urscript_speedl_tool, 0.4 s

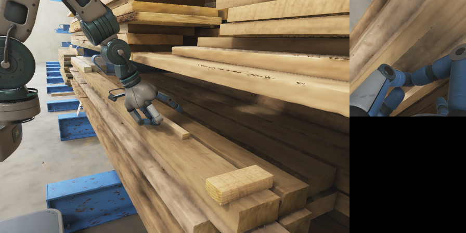R -56 267 759, 42 88 21, 79 -47 40, 68, tips 0 8 146, 20 0 125, 0 95 157, -20 0 125. Camera 938, 1 30 95, 100 -2 0

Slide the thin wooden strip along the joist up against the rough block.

speedl(in_tool([0.001, 0.013, 0.035, 0.00, 0.00, 0.00]), a=5)
rq_move(147)
set_thumb([0.000, 0.000, 0.000])
set_index([0.000, 0.000, 0.000])
set_middle([0.000, 0.000, 0.000])
set_ring([0.000, 0.000, 0.000])
